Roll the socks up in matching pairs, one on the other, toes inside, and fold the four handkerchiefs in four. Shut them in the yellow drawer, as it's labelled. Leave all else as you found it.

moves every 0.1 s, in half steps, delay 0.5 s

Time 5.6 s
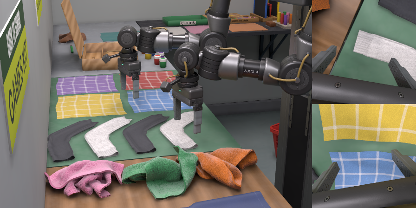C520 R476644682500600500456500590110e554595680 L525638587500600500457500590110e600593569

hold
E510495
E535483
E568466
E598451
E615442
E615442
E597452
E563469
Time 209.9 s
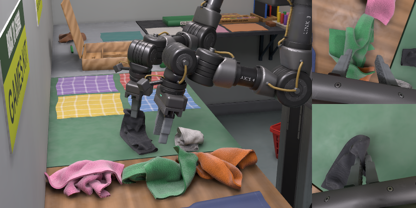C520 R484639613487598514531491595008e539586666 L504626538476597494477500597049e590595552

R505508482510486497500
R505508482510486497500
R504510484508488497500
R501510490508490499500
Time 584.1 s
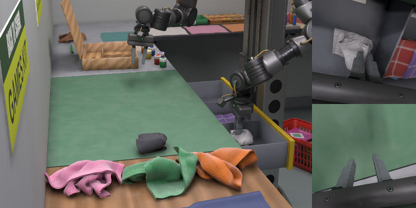C520 R482638768486599497402486483036e537592822 L577675658497599516483484597007e638580643

hold
hold
hold
hold
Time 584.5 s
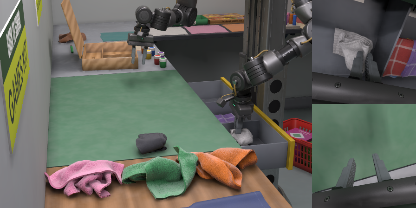C520 R482638768486599497402486483036e537592822 L577675658497598517483482597007e637580643

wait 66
L499500496502500501500
L500500494506500500500
L502500488512500502500
L503498486518500504500
L502496482520500503500
L503496480522500503500
L504498482522500503500
L502500482520500503500
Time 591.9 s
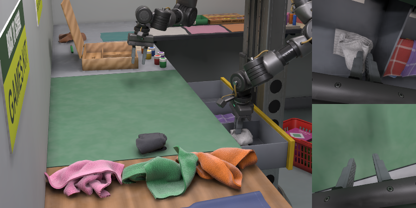C520 R482638769486599497402486483036e537592822 L577675657497598520483479596007e637579642

L501502484516500503500
L503502484514500503500
L505502485512500502500
L503504484510500501500
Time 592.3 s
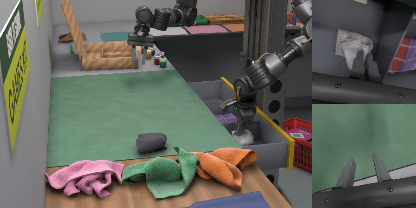C520 R482638768486599497402486483036e537592822 L577674654494594534484466593007e634578637

L501506484510500501500
L501508484510500501500
L501508484510500501500
L505508487510500501500
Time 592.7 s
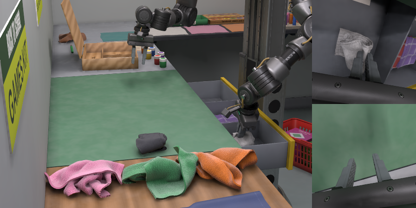C520 R482638768486599497402486483036e537592822 L578675651492589544485455588007e631577634

L503510486510500501500
L503510486510500501500
L502510488510500501500
L502512488510500501500
